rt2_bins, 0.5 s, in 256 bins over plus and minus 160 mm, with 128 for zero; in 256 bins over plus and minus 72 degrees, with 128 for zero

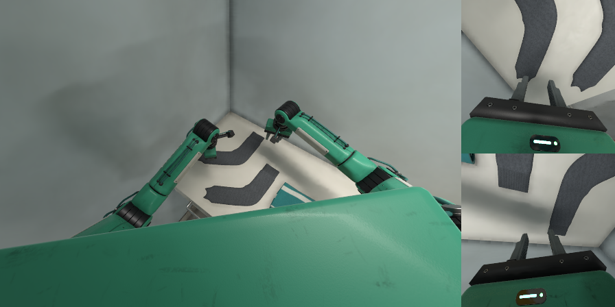R 591 -288 939, 17 1 -99, 42 91 8, 42. L 547 17 938, 17 -1 -98, -98 1 -17, 42. Base. Camera 124 -10 1610, 52 -8 -85, -14 -99 0

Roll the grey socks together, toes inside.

0 129 128 128 128 128 128 157 128 128 128 128 128 128 158 131 136 138
